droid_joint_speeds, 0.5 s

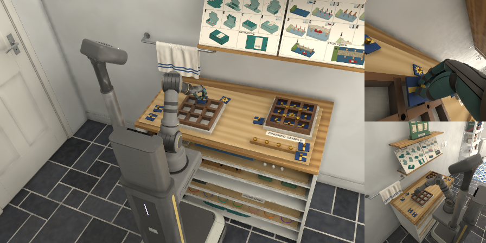R joints -6 26 19 110 -79 54 123, 532 51 85, 18 -17 -97, 69 -68 25, 7, tips 14 29 105, 18 48 105, 4 49 105. Torso joints 445. Base. Camera -837 -626 1341, 63 38 -68, 43 -90 -11

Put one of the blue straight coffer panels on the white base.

[-0.05, 0.07, -0.02, 0.00, -0.06, 0.08, 0.08, 1.00, 0.000, 0.000, 0.000, 0.000, 0.000, 0.000, 0.000, 0.000, 0.000, 0.000, 0.000, 0.000, 0.000]
